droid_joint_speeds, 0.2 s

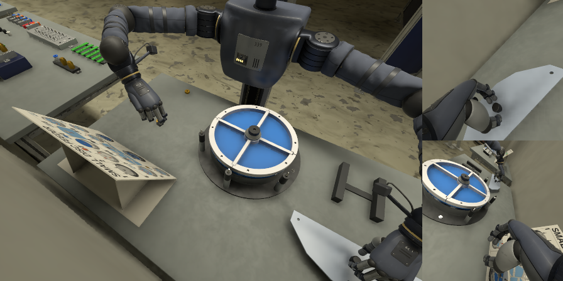R joints 98 52 -89 100 113 -64 -29, 519 -151 173, -1 -1 -100, 26 96 -1, 29, tips 15 25 124, 24 69 125, 6 69 126, -10 40 66, -21 39 59. L joints 84 76 -89 72 104 -49 -24, 573 542 66, 0 0 -100, -97 24 0, 31, tips 15 -24 124, 23 -70 126, 6 -70 125, -10 -40 66, -21 -39 59. Torso joints 603. Base. Camera 815 230 641, -52 -30 -80, -51 86 1

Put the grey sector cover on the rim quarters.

[0.00, -0.01, 0.00, -0.01, 0.00, 0.00, 0.00, 0.70, 0.000, 0.000, 0.000, 0.000, 0.000, 0.000, 0.000, 0.000, 0.000, 0.000, 0.000, 0.000, 0.000, 0.000, 0.000, -0.07, -0.02, -0.01, -0.03, 0.03, 0.07, -0.04, 0.81, -0.001, -0.039, 0.000, 0.000, 0.043, 0.000, 0.000, 0.040, 0.000, 0.000, 0.000, 0.000, 0.000, 0.000, 0.000, 0.000, 0.000, 0.000, 0.00]
